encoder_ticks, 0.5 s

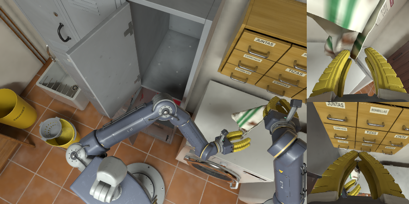R joints 103 49 -48 100 -143 108 -3, 651 -316 1521, 85 23 -47, 26 -97 0, 0. L joints 112 -22 -127 91 30 -76 -167, 613 -360 1167, 81 -59 -7, -44 -68 59, 39. Camera 131 -128 2229, 31 25 -92, 60 -80 -1
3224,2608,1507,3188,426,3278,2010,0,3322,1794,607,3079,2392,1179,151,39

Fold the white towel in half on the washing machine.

3224,2607,1507,3188,426,3278,2010,0,3318,1792,604,3065,2379,1195,150,0
